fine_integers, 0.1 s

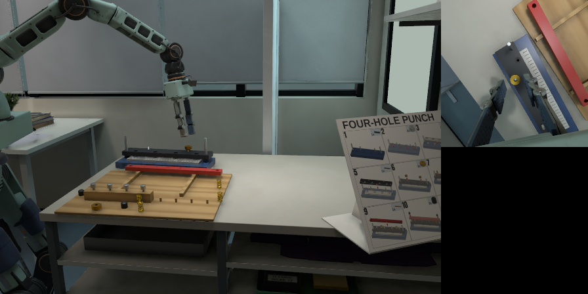R 659 132 136, 16 -10 -98, -55 -84 0, 39. Base. Camera 684 -1317 439, 6 97 -25, 100 -7 -2
65930,13164,13567,29490,-8771,2805,3948,0,0,0

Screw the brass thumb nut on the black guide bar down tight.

65887,13044,14548,30994,-3227,2675,3947,-8,-2,-4
